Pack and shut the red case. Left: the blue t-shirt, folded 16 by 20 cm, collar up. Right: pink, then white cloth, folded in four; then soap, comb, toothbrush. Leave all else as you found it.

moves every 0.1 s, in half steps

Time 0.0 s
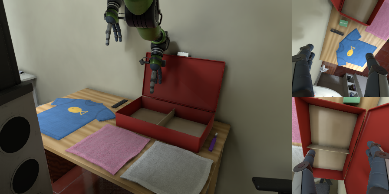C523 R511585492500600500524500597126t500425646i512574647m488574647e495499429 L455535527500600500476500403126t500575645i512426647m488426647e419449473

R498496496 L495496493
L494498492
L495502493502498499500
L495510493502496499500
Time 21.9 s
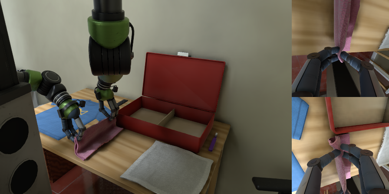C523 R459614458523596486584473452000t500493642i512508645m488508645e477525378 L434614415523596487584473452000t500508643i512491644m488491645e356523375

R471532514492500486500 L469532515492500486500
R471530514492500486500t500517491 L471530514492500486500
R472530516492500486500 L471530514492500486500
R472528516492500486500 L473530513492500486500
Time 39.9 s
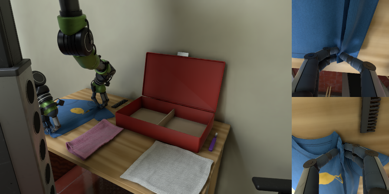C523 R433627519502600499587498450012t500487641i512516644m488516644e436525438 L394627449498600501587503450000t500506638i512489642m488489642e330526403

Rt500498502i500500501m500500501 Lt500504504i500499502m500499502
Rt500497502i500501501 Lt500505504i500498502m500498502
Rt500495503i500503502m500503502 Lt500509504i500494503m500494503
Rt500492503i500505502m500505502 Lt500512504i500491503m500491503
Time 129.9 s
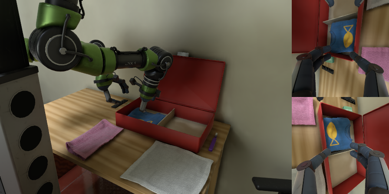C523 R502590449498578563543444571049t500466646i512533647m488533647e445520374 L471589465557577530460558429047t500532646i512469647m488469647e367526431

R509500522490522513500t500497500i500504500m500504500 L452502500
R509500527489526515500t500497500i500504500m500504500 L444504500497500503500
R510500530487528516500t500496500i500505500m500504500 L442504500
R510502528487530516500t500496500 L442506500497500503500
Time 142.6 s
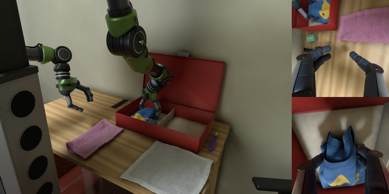C523 R506625489503600498587497451043t500469645i512529646m488530646e484521418 L429599464553583517456544422047t500532646i512469647m488469647e345522413

Rt500496501
Rt500494501i500506500m500505500
Rt500494501i500506500m500505500
Rt500494500m500505500
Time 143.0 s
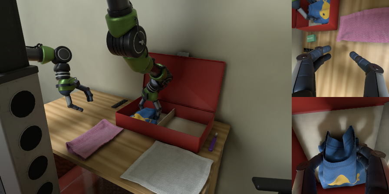C523 R506625489503600498587497451053t500465646i512535646m488535646e484521418 L429599464553583517456544422047t500532646i512469647m488469647e345522413

R499502498
Rt500494500i500504500m500504500
hold
Rt500493500i500506500m500506500
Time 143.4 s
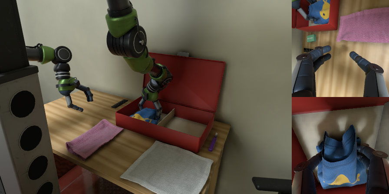C523 R506625489502600498587497451061t500460645i512539646m488538646e484521418 L429599464553583517456544422047t500532646i512469647m488469647e345522413

hold
Rt500493500i500506500m500506500
hold
Rt500494500i500506500m500506500
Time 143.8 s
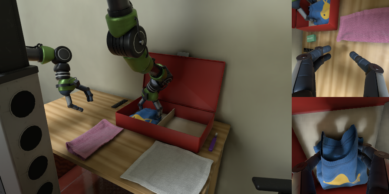C523 R506625489502600498587497451073t500454645i512544646m488544646e484521418 L429599464553583517456544422047t500532646i512469647m488469647e345522413

hold
Rt500494500i500506500m500506500
Ri500500501
Rt500494500i500500501m500505500
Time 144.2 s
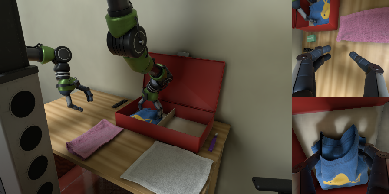C523 R506625489502600498587497451083t500450645i512549646m488549646e484521418 L429599464553583517456544422047t500532646i512469647m488469647e345522413

Ri500499500
Rt500494500i500502500m500505500
R501502497t500496500m500501500
Rt500495500i500505500m500501500
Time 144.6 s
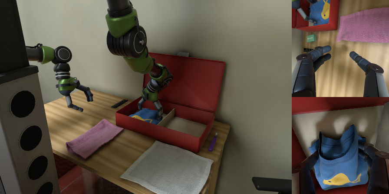C523 R506625489502600498587497451090t500445645i512550647m488553647e484521418 L429599464553583517456544422047t500532646i512469647m488469647e345522413

Ri500505499m500499500
Rt500495500i500507499m500502500
Ri500506499
Rt500495500i500505500m500504500
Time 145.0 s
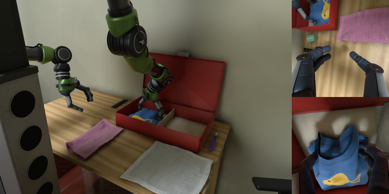C523 R506625489502600499587497451097t500441645i512556646m488554647e484521418 L429599464553583517456544422047t500532646i512469647m488469647e345522413

Ri500502500
Ri500500501m500502500
Rt500499500
Rt500503501i500497501m500497501
Rt500508502i500493501m500494501
Rt500514502i500490501m500490501
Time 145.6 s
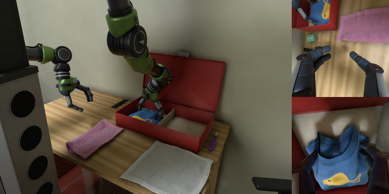C523 R506625489502600499587498451099t500439646i512556647m488555647e484521418 L429599464553583517456544422047t500532646i512469647m488469647e345522413

Rt500515501i500490500m500490500
hold
Ri500495499m500495499
Rt500504499i500496499m500496499
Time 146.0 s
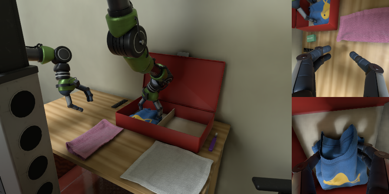C523 R506625489502600499587498451076t500452646i512545647m488545647e484521418 L429599464553583517456544422047t500532646i512469647m488469647e345522413

hold
Ri500497500m500497500
Rt500502500i500497500m500497500
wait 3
R499500498
R499496498t500498500i500503500m500503500
R498494496t500499500i500504500m500504500
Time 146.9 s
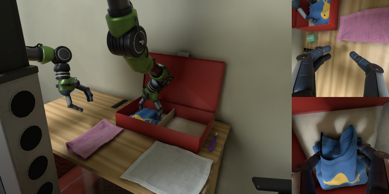C523 R506625489502600498587497451073t500453645i512543646m488542646e484521418 L429599464553583517456544422047t500532646i512469647m488469647e345522413

R498490496t500490500i500514500m500514500
R499484498t500498500i500505500m500505500
R499478498t500490500i500511500m500511500
R499474498501500502500t500496500i500504500m500504500
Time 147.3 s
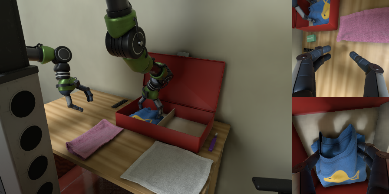C523 R506622489502600498587497451090t500446646i512553647m488552647e483522417 L429599464553583517456544422047t500532646i512469647m488469647e345522413

R499470498t500488500i500512500m500512500
R499466498503500503500t500497500i500504500m500504500
R499462498503500503500t500493500i500508500m500508500
R499458498
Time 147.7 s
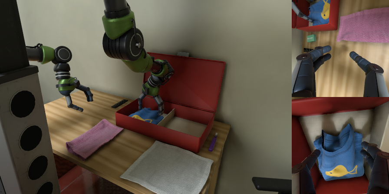C523 R506617488501600500587499451106t500438646i512561647m488561647e481523414 L429599464553583517456544422047t500532646i512469647m488469647e345522413

R497452497501500502500
R496448495
R495448493
R494450492
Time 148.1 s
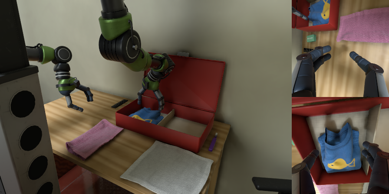C523 R505609488500600500587500451111t500435646i512563647m488563647e479524410 L429599464553583517456544422047t500532646i512469647m488469647e345522413

R496460495
R496472495
R497484497
hold
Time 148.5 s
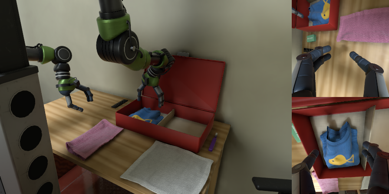C523 R505604487500600500587500451111t500435646i512563647m488563647e478524408 L429599464553583517456544422047t500532646i512469647m488469647e345522413

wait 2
Rt500502500i500498500m500498500
R497498497t500505501i500496501m500496501
R497500497t500503500i500498500m500498500
Rt500502500i500498500m500498500
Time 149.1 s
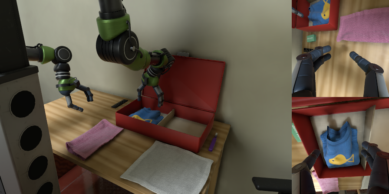C523 R505604487500600500587500451105t500439646i512561647m488561647e478524407 L429599464553583517456544422047t500532646i512469647m488469647e345522413

R497502497t500510501i500492501m500492501
R496502495t500503499i500497499m500497499
R494502496t500503499i500497499m500497499
R496502495t500502499i500498499m500498499
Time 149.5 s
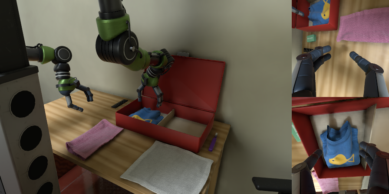C523 R504605487500600500587500451096t500444646i512556647m488556647e477524407 L429599464553583517456544422047t500532646i512469647m488469647e345522413

R496502495t500504500i500496500m500496500
R496504495t500505500i500495500m500495500
R496504495t500505500i500495500m500495500
R496506495499500498500t500505500i500495500m500495500
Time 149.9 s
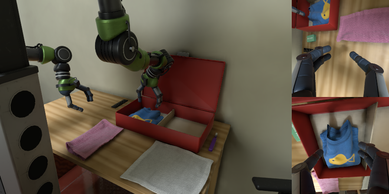C523 R504605487500600500587500451086t500448645i512552647m488552647e477524407 L429599464553583517456544422047t500532646i512469647m488469647e345522413

R497506497t500505500i500495500m500495500
R497506497t500505500i500495500m500495500
R497506497t500505500i500495500m500495500
R496506495t500505500i500495500m500495500
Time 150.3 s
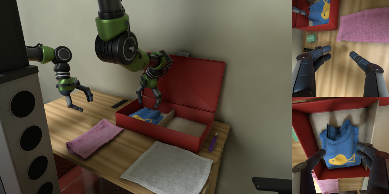C523 R503607486501600499587499451075t500454645i512546647m488546647e477525406 L429599464553583517456544422047t500532646i512469647m488469647e345522413

R496506495t500505500i500495500m500495500
R496508495t500505500i500495500m500495500
R496508495t500505500i500495500m500495500
R496508495t500505500i500495500m500495500
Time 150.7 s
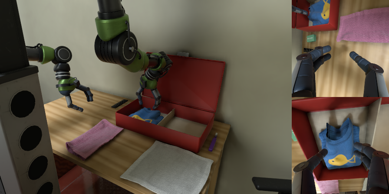C523 R503608486501600499587499451064t500459645i512541647m488541647e477525406 L429599464553583517456544422047t500532646i512469647m488469647e345522413

R498508494t500505500i500495500m500495500
R498508496t500505500i500495500m500495500
R498508496t500505500i500495500m500495500
R497508497t500505500i500495500m500495500
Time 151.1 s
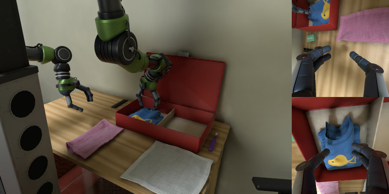C523 R503610485501600499587499451053t500465646i512536647m488535647e477525406 L429599464553583517456544422047t500532646i512469647m488469647e345522413

R496508495t500505500i500495500m500495500
R496510495499500498500t500505500i500495500m500495500
R498510494t500505500i500495500m500495500
R498512494t500505500i500495500m500495500
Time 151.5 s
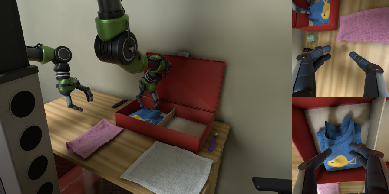C523 R502611485502600499587498451042t500471646i512530647m488530647e477525406 L429599464553583517456544422047t500532646i512469647m488469647e345522413

R498512494t500505500i500495500m500495500
R496514495i500495500m500495500
R497516497t500503499i500497499m500497499
R498516496t500510497i500492498m500492498
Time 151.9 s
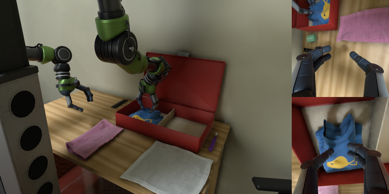C523 R502614484502600499587498451032t500475645i512525647m488525647e477525406 L429599464553583517456544422047t500532646i512469647m488469647e345522413

R499518498t500503499i500498499m500498499
R499518498t500507498i500495499m500495499
R499518498t500495501i500502501m500502501
R499516498
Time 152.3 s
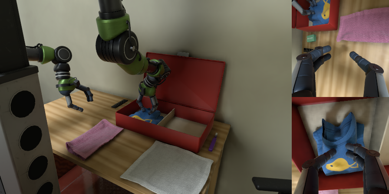C523 R502617484502600499587498451022t500481644i512521645m488521645e477524408 L429599464553583517456544422047t500532646i512469647m488469647e345522413

R499518498t500494502
R500518500
R499518498t500499501
R499518498
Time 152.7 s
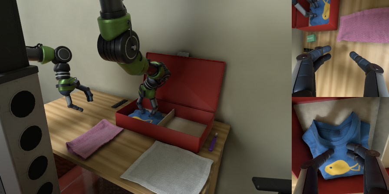C523 R502619484502600499587498451030t500476645i512523646m488523646e478524409 L429599464553583517456544422047t500532646i512469647m488469647e345522413

hold
R499506498
hold
hold
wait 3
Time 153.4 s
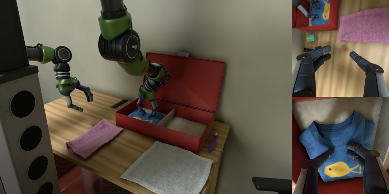C523 R502621484502600499587498451031t500475646i512524647m488524647e479524410 L429599464553583517456544422047t500532646i512469647m488469647e345522413

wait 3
Rt500498500i500503501m500503501
hold
R500500500t500498500m500502500
Ri500501500
Rt500497500i500503500m500503500
Rt500497500
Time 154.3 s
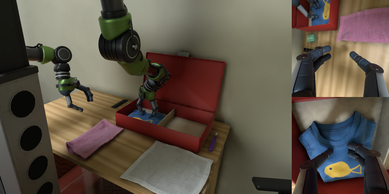C523 R502622484502600499587498451036t500473646i512526647m488526647e479524410 L429599464553583517456544422047t500532646i512469647m488469647e345522413

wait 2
Rt500497500i500503500m500503500
R500500500i500503500m500503500
Rm500503500
hold
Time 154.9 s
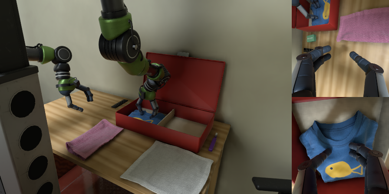C523 R502622484502600499587498451044t500469646i512529647m488530647e479524410 L429599464553583517456544422047t500532646i512469647m488469647e345522413

Rt500498500i500503500m500503500
Rt500497500i500504500m500503500
Rm500503500
R499500498
Rt500497500i500503500m500503500
R500500500t500497500i500503500m500503500
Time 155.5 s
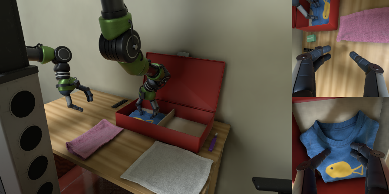C523 R502622484502600499587498451050t500466646i512533647m488533647e479524410 L429599464553583517456544422047t500532646i512469647m488469647e345522413

R500500500m500503500
hold
Rt500497500i500503500m500504500
Rt500497500i500503500
Ri500503500
hold
